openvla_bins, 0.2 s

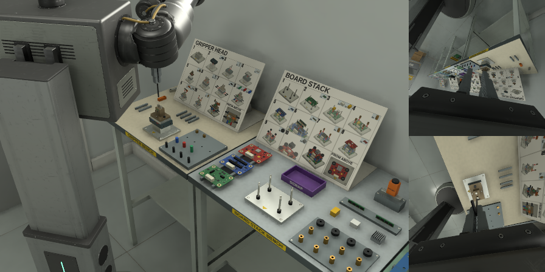R -184 -220 1590, 2 84 54, 78 -36 52, 4. L -589 -220 1581, 70 68 23, 24 -53 82, 22. Base. Camera 1774, -1 -84 -54

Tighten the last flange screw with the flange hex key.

123 125 133 126 71 92 0 128 128 128 128 128 128 50 128 128 128
